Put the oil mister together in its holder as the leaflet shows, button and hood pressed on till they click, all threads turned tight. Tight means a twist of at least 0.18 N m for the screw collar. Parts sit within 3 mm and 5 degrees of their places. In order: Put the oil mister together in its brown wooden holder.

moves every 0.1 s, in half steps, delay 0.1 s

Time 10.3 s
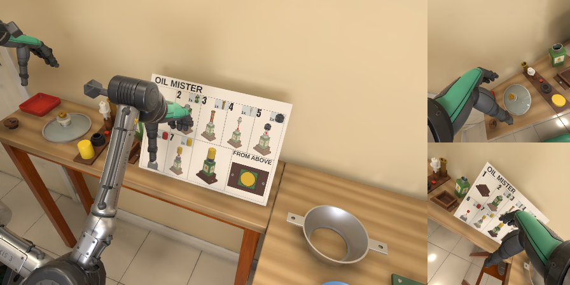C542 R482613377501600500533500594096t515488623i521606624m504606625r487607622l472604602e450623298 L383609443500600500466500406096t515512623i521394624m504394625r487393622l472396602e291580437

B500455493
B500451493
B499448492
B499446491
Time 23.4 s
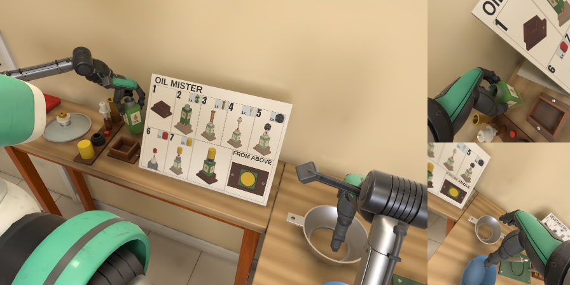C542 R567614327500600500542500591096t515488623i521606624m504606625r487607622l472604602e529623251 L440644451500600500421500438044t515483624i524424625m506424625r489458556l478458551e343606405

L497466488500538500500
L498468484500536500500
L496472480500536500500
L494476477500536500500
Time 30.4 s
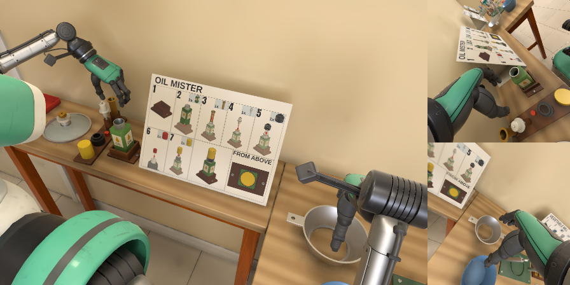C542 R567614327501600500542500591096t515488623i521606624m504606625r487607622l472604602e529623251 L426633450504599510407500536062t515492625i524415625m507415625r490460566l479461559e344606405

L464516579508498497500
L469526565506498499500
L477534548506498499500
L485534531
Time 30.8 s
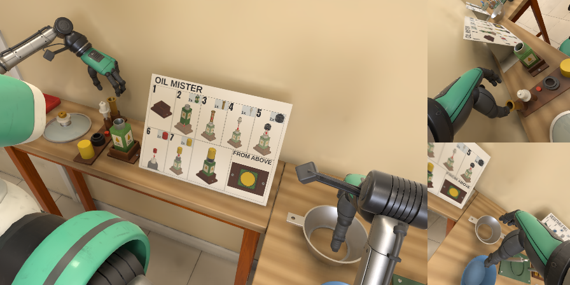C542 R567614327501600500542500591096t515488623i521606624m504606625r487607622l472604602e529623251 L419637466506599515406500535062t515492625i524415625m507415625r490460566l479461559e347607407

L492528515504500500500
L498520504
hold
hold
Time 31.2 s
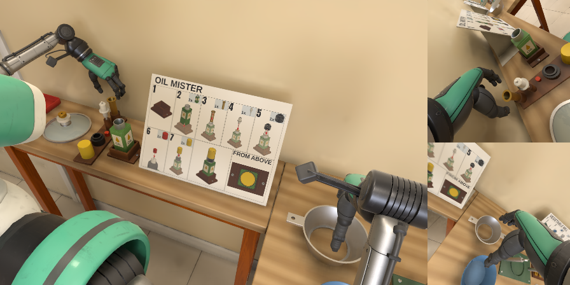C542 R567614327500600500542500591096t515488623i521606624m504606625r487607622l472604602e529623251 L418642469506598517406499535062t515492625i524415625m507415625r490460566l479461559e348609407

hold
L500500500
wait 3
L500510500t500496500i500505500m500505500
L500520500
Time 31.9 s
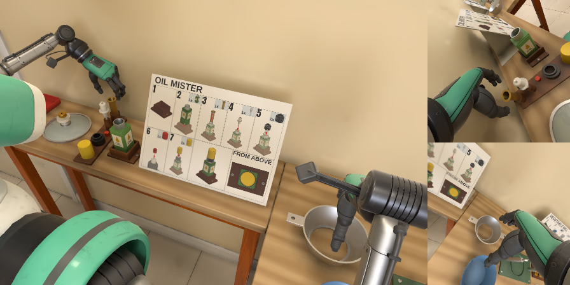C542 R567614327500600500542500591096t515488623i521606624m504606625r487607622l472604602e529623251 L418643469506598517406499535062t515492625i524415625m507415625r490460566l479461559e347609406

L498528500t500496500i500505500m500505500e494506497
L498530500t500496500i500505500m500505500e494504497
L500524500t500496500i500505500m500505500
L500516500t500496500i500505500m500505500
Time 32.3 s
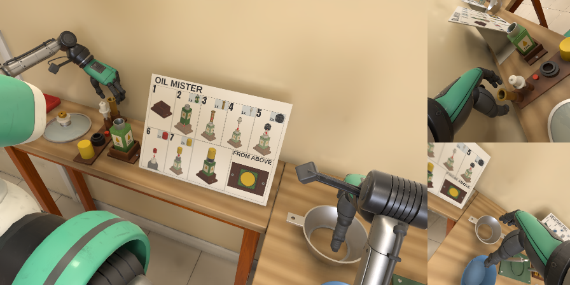C542 R567614327500600500542500591096t515488623i521606624m504606625r487607622l472604602e529623251 L417649469506598517406499535049t515487625i524422625m507422625r490460566l479461559e347611406

L500508500t500496500i500505500m500505500
Lt500496500i500505500m500505500
L498500500t500495500i500505500m500505500
Lt500495500i500505500m500505500
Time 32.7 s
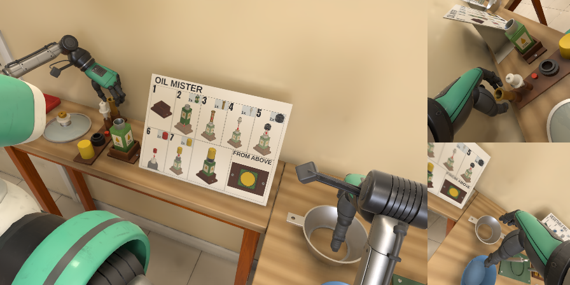C542 R567614327500600500542500591096t515488623i521606624m504606625r487607622l472604602e529623251 L418650470506598517406499535038t515482625i524428625m506429625r490460566l479461559e347611406

L500500500t500495500i500505500m500505500
Lt499495500i500505500m500505500
Lt499495500i500505500m500505500
Lt500494500i500505500m500505500
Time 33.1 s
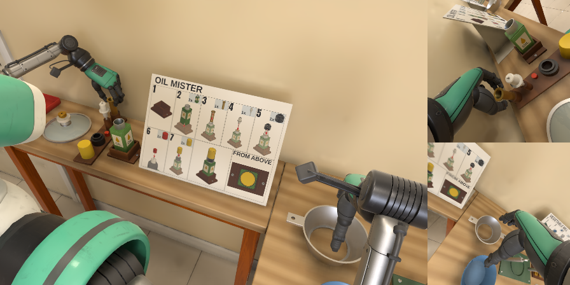C542 R567614327500600500542500591096t515488623i521606624m504606625r487607622l472604602e529623251 L417650470506598517406499535026t515476625i524435625m506435625r490460566l479461559e347611406

Lt500494500i500505500m500505500
Lt500499500i500506500m499500500
Lt500495499i499502499m500501499
Lt501490497i499503498m500503498r500499498l500500498
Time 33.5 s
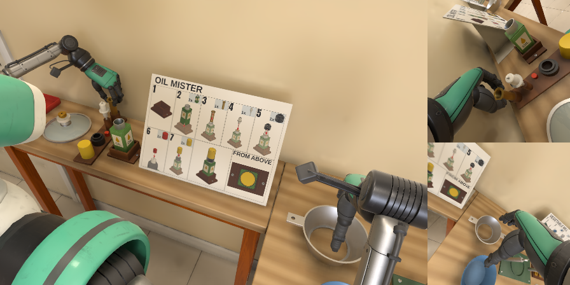C542 R567614327500600500542500591096t515488623i521606624m504606625r487607622l472604602e529623251 L417650470506598517406499535020t515474625i524438626m506438626r490460566l479461559e347611406

Lr500500497l501500497
Li499504499m500504499
Lt500494499i499505499r500500497l501499498
L498498500r500500497l501499498
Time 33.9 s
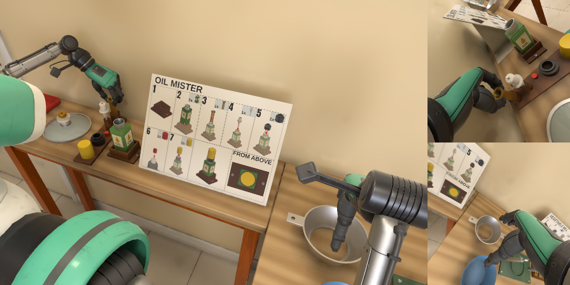C542 R567614327500600500542500591096t515488623i521606624m504606625r487607622l472604602e529623251 L418650470506598517406499535018t515471624i524437626m506438625r490460563l479461556e347611406

L498486500m500505498l500500498
L500470498t500492498r500499497l500500498
L500448496l500500498
L502426496r500499497l500499498
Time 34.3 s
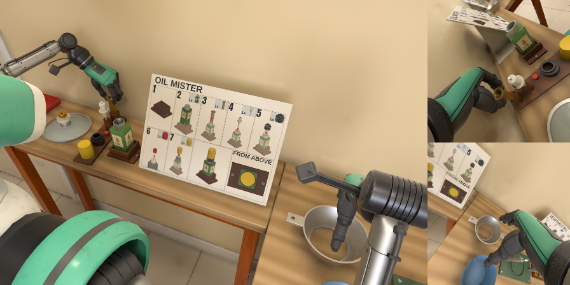C542 R567614327500600500542500591096t515488623i521606624m504606625r487607622l472604602e529623251 L417646469506598517406499535018t515471624i524438626m507438625r490459559l479460554e347609406

L505410490i499505498l500499498
L508402483t500492498r500499498
L513402471l500499499e502460500
L518408460t500491498r500499499e500462500
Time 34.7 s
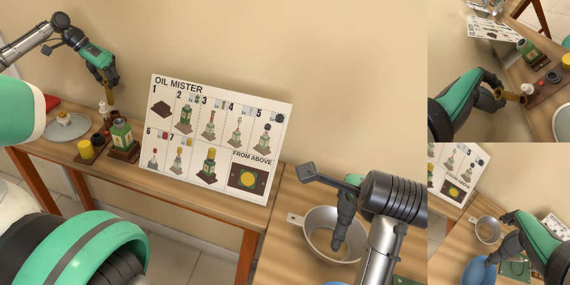C542 R567614327501600500542500591096t515488623i521606624m504606625r487607622l472604602e529623251 L419627467506598517406500535018t515471624i524438625m507438625r490458557l478459552e348602407

L524422444r500499499e490474495
L531440429e486482495
L536462419t501490498i499506499m499505498e481492492
L539484411e479500492
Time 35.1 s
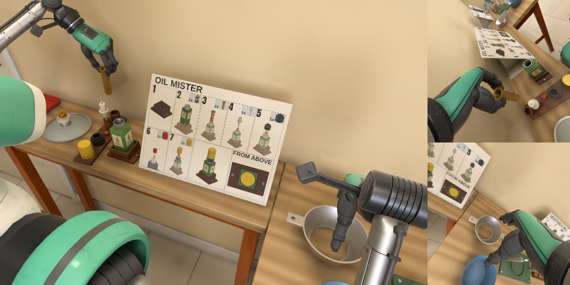C542 R567613327500600500542500591096t515488623i521606624m504606625r487607622l472604602e529623251 L425611453506598517406499535017t515471624i524438625m507438625r490458556l478458551e345598406

L539500411e482504494
L536506419t500490497i499506498m500505498e484504494
L531512433
L523516446
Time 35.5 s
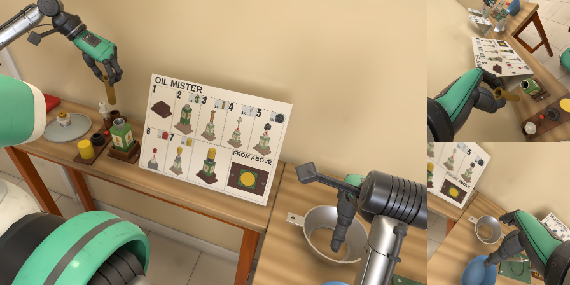C542 R567614327500600500542500591096t515488623i521606624m504606625r487607622l472604602e529623251 L433611435506598517406499535017t515471624i523438626m506438625r490458556l478458551e341598404

L516518463
L508520479
L503514490
hold
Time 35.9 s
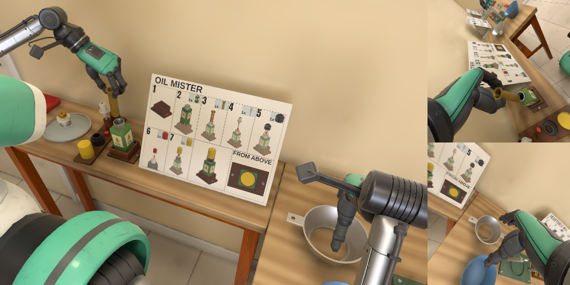C542 R567614327500600500542500591096t515488623i521606624m504606625r487607622l472604602e529623251 L436615428506598517406499535017t514471624i523439625m506438625r490458556l478458551e340600404

hold
hold
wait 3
L500502500498500496500
L498504502495500491500
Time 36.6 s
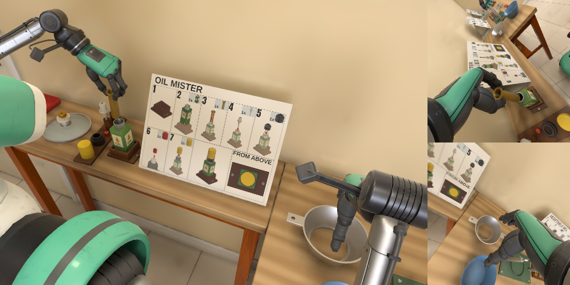C542 R567614327500600500542500591096t515488623i521606624m504606625r487607622l472604602e529623251 L436616428506598517406500535017t514471624i523439625m506438625r490458556l478458551e340600404

L496506502495500489500
L496508500495500491500
L498518498
L500528500500500498500
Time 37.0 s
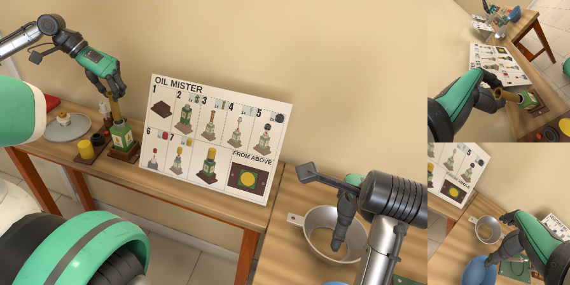C542 R567614327500600500542500591096t515488623i521606624m504606625r487607622l472604602e529623251 L435618428512598513407507535017t514471624i523439625m506438625r490458556l478458551e337603402

L502538500
L500542500
L498544500
L498544500e489508493
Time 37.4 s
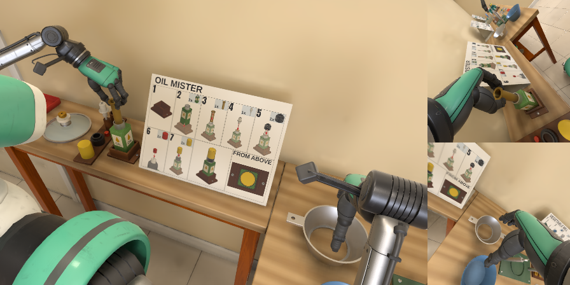C542 R567614327500600500542500591096t515488623i521606624m504606625r487607622l472604602e529623251 L435626428513598513407508535017t514471624i523439625m506438625r490458556l478458551e335606401

L500544500
L500540500
L500532500
L500520500
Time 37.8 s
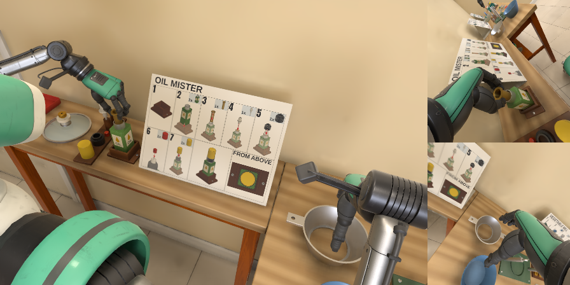C542 R567614327500600500542500591096t515488623i521606624m504606625r487607622l472604602e529623251 L435635428513598513407507535017t514471624i523439625m506438625r490458556l478458551e334608400

L500510498
hold
hold
hold
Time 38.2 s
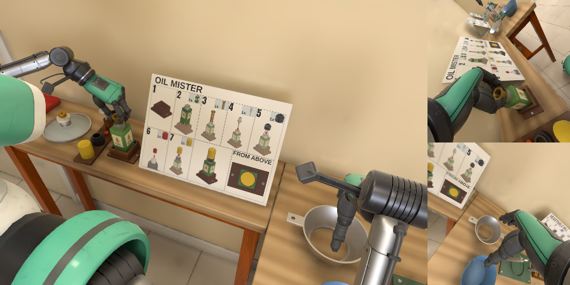C542 R567614327500600500542500591096t515488623i521606624m504606625r487607622l472604602e529623251 L436637428513598513407508535017t514471624i523439625m506438625r490458556l478458551e333609400

L500502500t501495499i500503499m500503499
Lt499500500i500501500m500501500
L500504500t500501500i500499500m500499500
L500506500t500501500i500498500m500498500
L498510500t500502500i500497500m500497500
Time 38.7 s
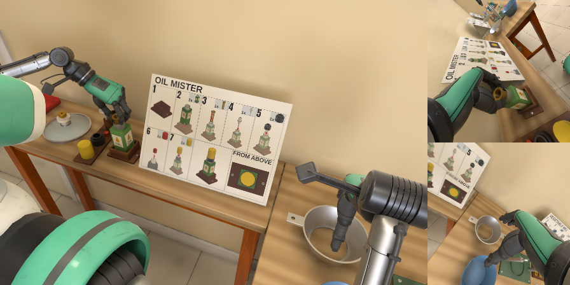C542 R567614327501600500542500591096t515488623i521606624m504606625r487607622l472604602e529623251 L436638428513598513407508535020t514473624i524438625m506437625r490458556l478458551e333609400

L498512500t500503500i500496500m500497500
L500512500t501509500i500488500m500490500r500500503l501502502
L500510502t501515500i500481500m500483500r500501504l501502503
L500492502498496500500i500483499m500486500r500502507l500502505
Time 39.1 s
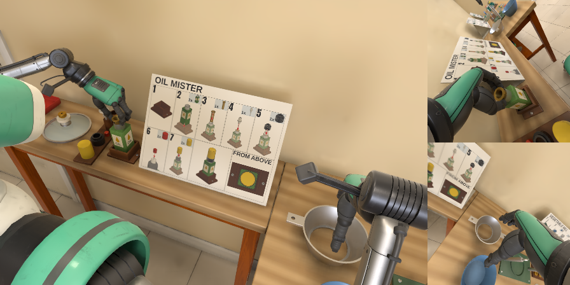C542 R567614327501600500542500591096t515488623i521606624m504606625r487607622l472604602e529623251 L435640427513598513407508535034t514479624i524429625m506430625r490458558l478460552e333609400

L498468504498492502500t501504500i500494500m500495500l500501504
L488448515496486504500i500502500r500500504
L479438528494478503500t500497500r500500502l501500502
L465450547491472505500r500500502
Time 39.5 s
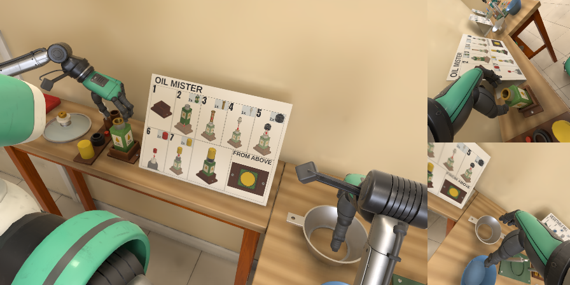C542 R567614327500600500542500591096t515488623i521606624m504606625r487607622l472604602e529623251 L434632430511599512404507527050t515486624i524420625m506421625r490459564l478461557e333606400

L456470562491470505500l500500502e494480497
L451488567489468505500r500500501
L449498569489466507500
L451510567491468507500
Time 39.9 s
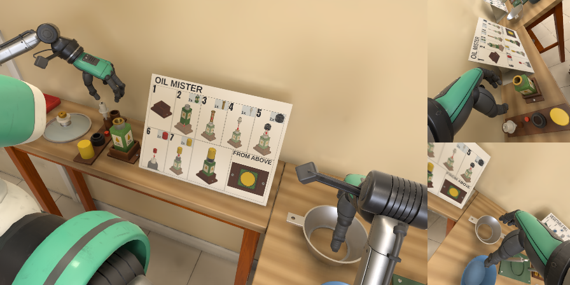C542 R567614327501600500542500591096t515488623i521606624m504606625r487607622l472604602e529623251 L424626443505600506400505503048t515485624i524421625m506421625r490459565l478461559e332604400

L456520562493472505500
L463530549496478504500
L475536534496486504500
L486534519498492502500
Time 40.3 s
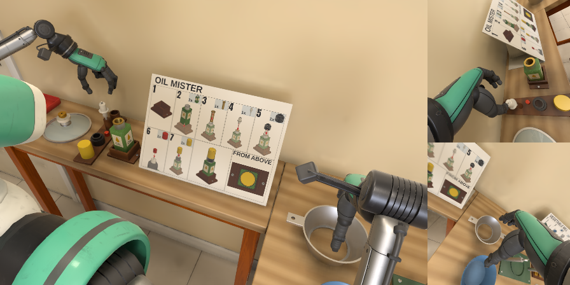C542 R567614327501600500542500591096t515488623i521606624m504606625r487607622l472604602e529623251 L416630454501600501401501485048t515485624i524421625m506421625r490459566l478461559e332604399

L495526508
L498514502
hold
hold
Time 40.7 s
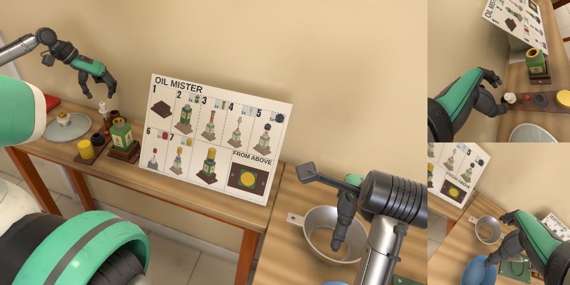C542 R567614327500600500542500591096t515488623i521606624m504606625r487607622l472604602e529623251 L414636457500600500402500482048t515485624i524421625m506421625r490459566l478461559e331606399

hold
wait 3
L500512498t500495500i500505500m500505500
L500526498
L500536500m500505500
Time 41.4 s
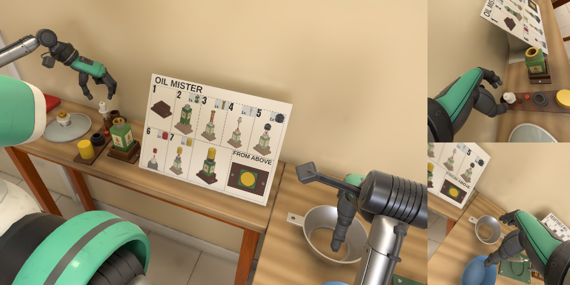C542 R567614327500600500542500591096t515488623i521606624m504606625r487607622l472604602e529623251 L414639457500600500402500482041t515481624i524425625m506425625r490459566l478461559e331607399

L500538500t500496500i500504500m500505500
L500530500i500504500m500505500e496502498
L500522500t500496500i500504500m500505500
L500510500t500496500i500504500m500505500
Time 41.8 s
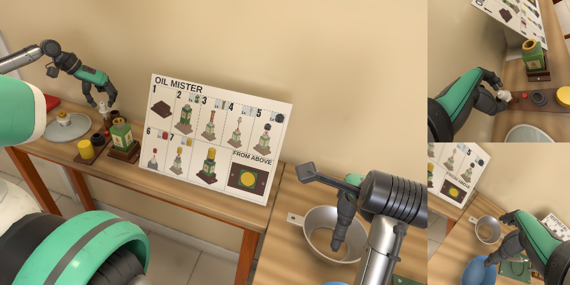C542 R567614327500600500542500591096t515488623i521606624m504606625r487607622l472604602e529623251 L414645457500600500402500482032t515478624i524430625m506431625r490459566l478461559e330608398

Lt500496500i500504500m500505500
Lt500496500i500504500m501505500
Lt500496500i500504500m501505500
Lt500496500i500504500m500505500
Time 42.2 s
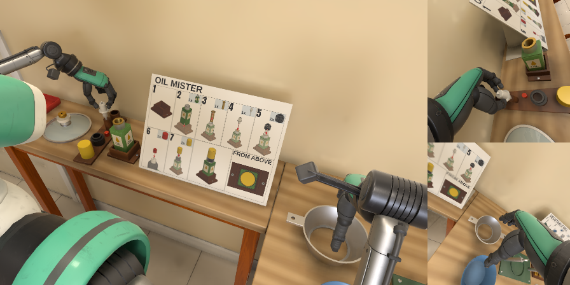C542 R567614327501600500542500591096t515488623i521606624m504606625r487607622l472604602e529623251 L414646457500600500402500482021t515473624i524435625m507437625r490459566l478461559e330608398

Lt500496500i500504500m500505500
Lt500501500i500504500m500501500
Lt500501500i500504501
Li500504500
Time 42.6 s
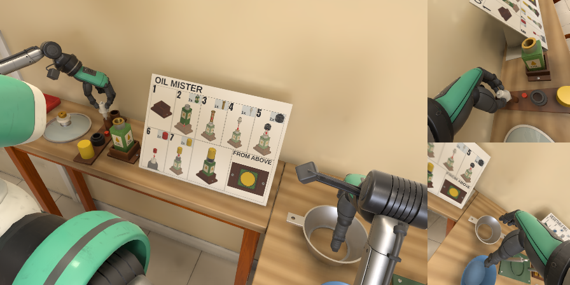C542 R567614327501600500542500591096t515488623i521606624m504606625r487607622l472604602e529623251 L414646457500600500402500482018t515473625i524439626m507439626r490459566l478461559e330608398

Li500506500
Lt500496499i500502499m500502499
Lt501490498i499503499m500504499r500500499l501500499
Lt501489497i499503498r500500497l501499497
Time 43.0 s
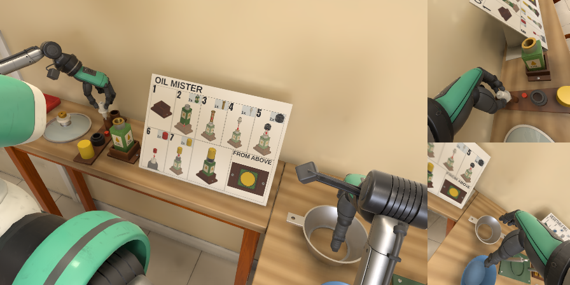C542 R567614327500600500542500591096t515488623i521606624m504606625r487607622l472604602e529623251 L414646457500600500402500482016t515472624i524441626m507440625r490459565l479461559e330608398

Li499504499m499504499
Lt501489498i499506498m499505498r500500497l501500497
Lt501490498r500500497l500500498
Ll500500498
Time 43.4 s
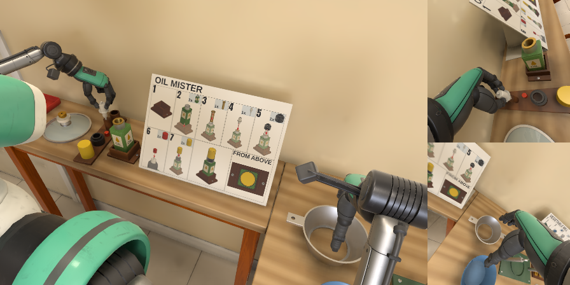C542 R567614327500600500542500591096t515488623i521606624m504606625r487607622l472604602e529623251 L414646457500600500402500482015t515471624i524441626m506441625r490459561l479460555e330608398

L500496500r500500497l500500498
L500482500
L500464498r500499497l500499498
L502438496
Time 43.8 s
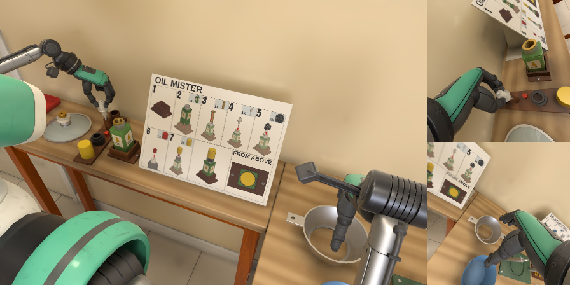C542 R567614327500600500542500591096t515488623i521606624m504606625r487607622l472604602e529623251 L414642457500600500402500482014t515471624i524441626m506441625r491459558l479460553e330607398

L505416494
L507404491r499499499l500499499
L512398485e517464510
L518398476
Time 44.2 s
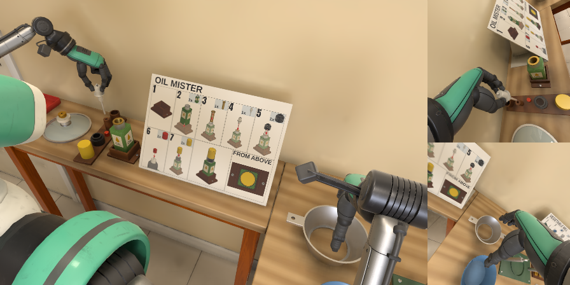C542 R567614327501600500542500591096t515488623i521606624m504606625r487607622l472604602e529623251 L415622455500600500402500482014t515471624i524441626m506441625r490458557l478459551e333602400

L526404464t500490497r500499499
L540426446
L551448431
L556476425
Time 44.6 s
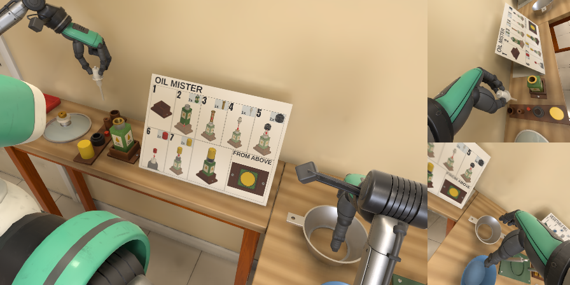C542 R567614327501600500542500591096t515488623i521606624m504606625r487607622l472604602e529623251 L422607446500600501402500482014t515471624i524441625m506441625r490457556l478458551e336597402

L555498427t501488497i499506498m500506497
L547512436t502486497i499507498m500507497e508492503
L537518451t502486496
L523520470t501487497m500506497
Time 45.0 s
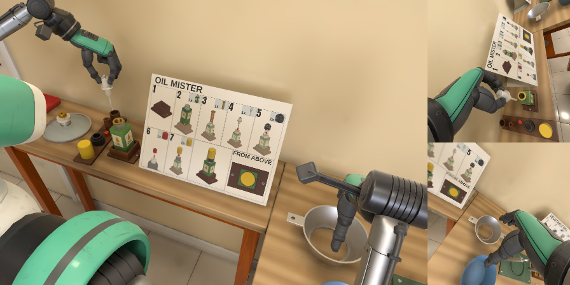C542 R567614327500600500542500591096t515488623i521606624m504606625r487607622l472604602e529623251 L434607430500600501402500482014t515470624i524442626m506441625r490457556l478459551e339595403

L512522483t501490497i498505498m500505497
Lm500505498
L500504498
L500500500
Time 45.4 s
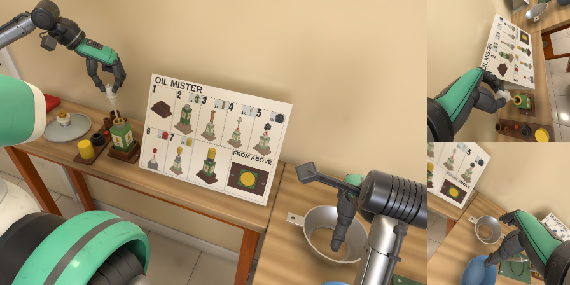C542 R567614327500600500542500591096t515488623i521606624m504606625r487607622l472604602e529623251 L435610428500600500402500482015t515471624i523441625m507441625r490457556l478459551e338596403

hold
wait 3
L500504500
L502510500
L502520500
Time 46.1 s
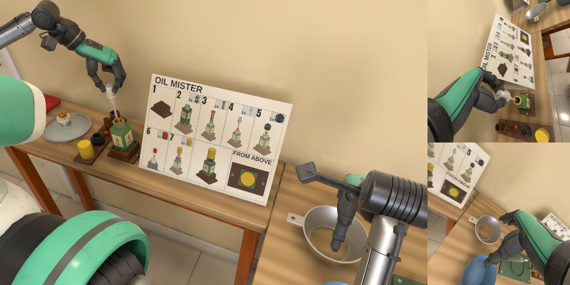C542 R567614327500600500542500591096t515488623i521606624m504606625r487607622l472604602e529623251 L436611428500600500402500482015t515471624i523441625m507441625r490457556l478459551e338596403

L500532500
L500542500
L500548500
L500552500
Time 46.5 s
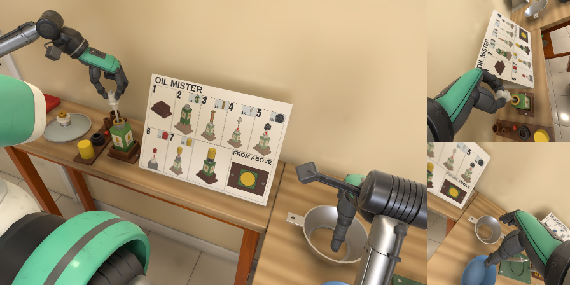C542 R567614327500600500542500591096t515488623i521606624m504606625r487607622l472604602e529623251 L436619428500600500402500482015t515471624i523441625m507441625r490457556l478459551e337600402

L500552500
L498548500
L498542500
L500532500
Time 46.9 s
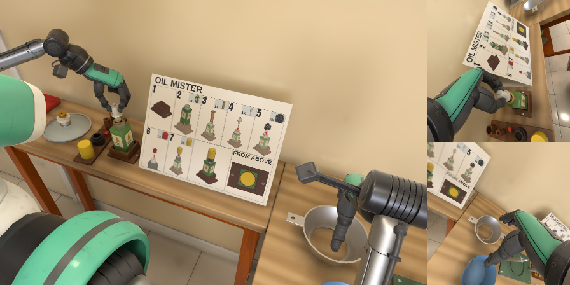C542 R567614327500600500542500591096t515488623i521606624m504606625r487607622l472604602e529623251 L436630428500600500402500482015t515471624i523441625m507441625r490457556l478459551e334604401

L500522500
L500510500
hold
hold
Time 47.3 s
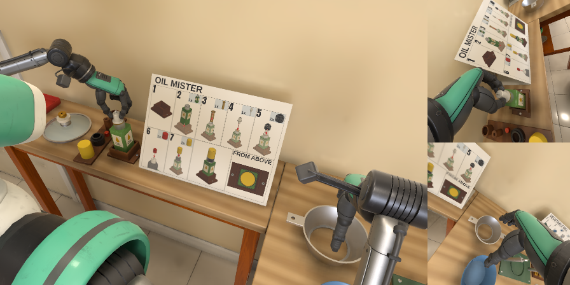C542 R567614327500600500542500591096t515488623i521606624m504606625r487607622l472604602e529623251 L436634428500600500402500482015t515471624i523441625m507441625r490457556l478459551e334605401

Lt501493498i500504499m499504498
Lt500498500i500501500m500501500
Lt500501500i500499500m500499500
Lt500501500i499499500
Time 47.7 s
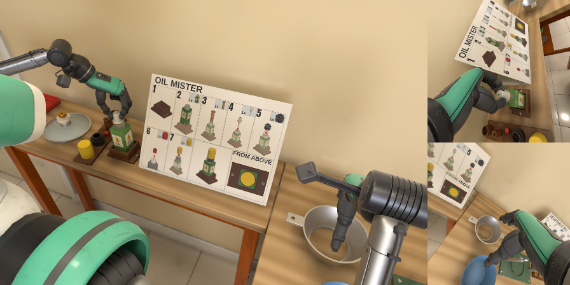C542 R567614327500600500542500591096t515488623i521606624m504606625r487607622l472604602e529623251 L436634428500600500402500482016t515472624i524441626m506440625r490457556l478459551e334605401

Lt500501500i500498500m500498500
Lt500502500i500497500m500497500
Lt500505500i500493500m500492500r500501501l500501501
Lt500510500i500487500m500488500r500502504l500501504
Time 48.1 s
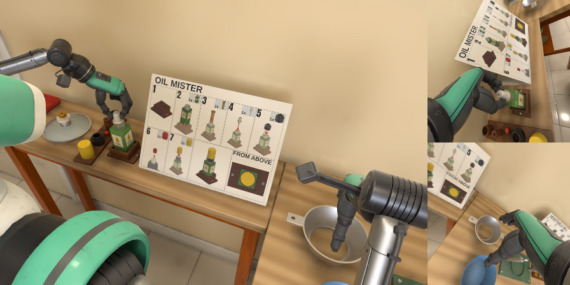C542 R567614327500600500542500591096t515488623i521606624m504606625r487607622l472604602e529623251 L436634428500600500402500482021t515474624i524438626m506437625r490457556l478459551e334605401

Lt500514500i500483500m500484500l500501503
Lt500516500i500482500m500483500r500501507l501501506
Lt500515500i500484500m500484500
Lt500508500m500490500r500500504l501501504
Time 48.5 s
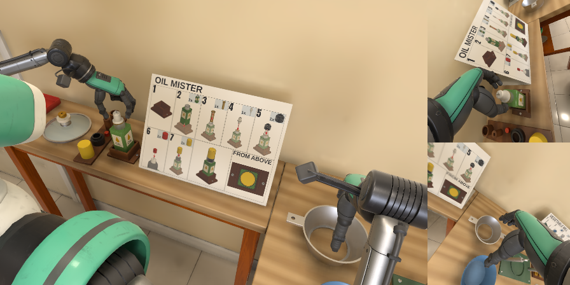C542 R567614327500600500542500591096t515488623i521606624m504606625r487607622l472604602e529623251 L436634428500600500402500482058t515490625i523417626m506418625r490460563l478460557e334605401

Lr500500502
hold
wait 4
L500496500
L498484500e500488500
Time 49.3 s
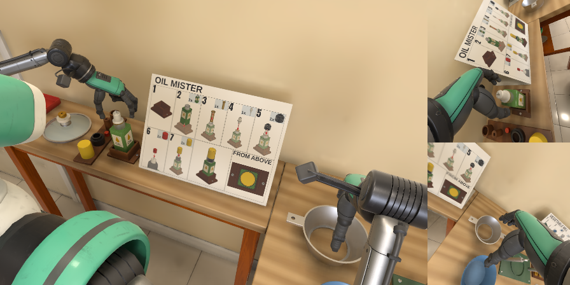C542 R567614327500600500542500591096t515488623i521606624m504606625r487607622l472604602e529623251 L436634428500600500402500482070t515496625i524410626m507411625r490460566l479461559e334605401

L494470501
L477456510
L456452518500498500500
L433468526
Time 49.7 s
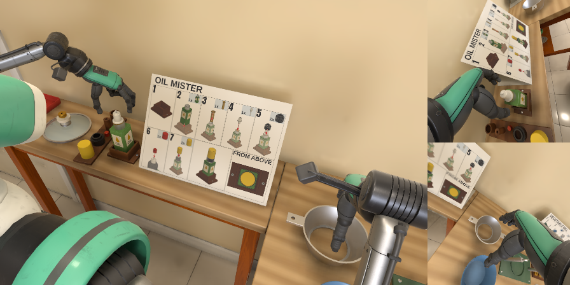C542 R567614327500600500542500591096t515488623i521606624m504606625r487607622l472604602e529623251 L432626429500600501402500482070t515496625i524410626m507411625r490460566l479461559e332602400

L416494532500498500500
L416524534
L429550529
L452574519498498502500
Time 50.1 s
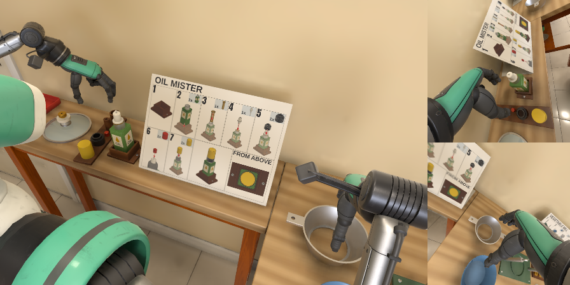C542 R567614327500600500542500591096t515488623i521606624m504606625r487607622l472604602e529623251 L416628436501600501402501480070t515496625i524410626m507411625r490460566l479461559e322604392

L473588511
L487590505500498500500
L494582501
L498568500e496504496
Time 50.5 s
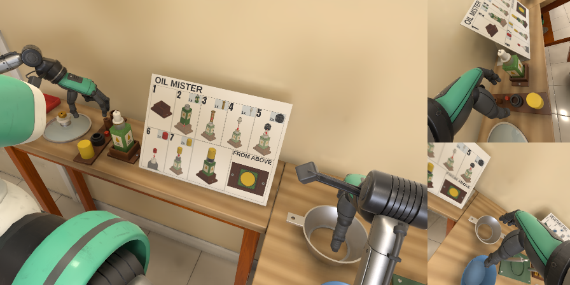C542 R567614327500600500542500591096t515488623i521606624m504606625r487607622l472604602e529623251 L410646438500600500402500479070t515496625i524410626m507411625r490460566l479461559e318607388

L500556500
L500540500
L500528500500498500500
L500514500
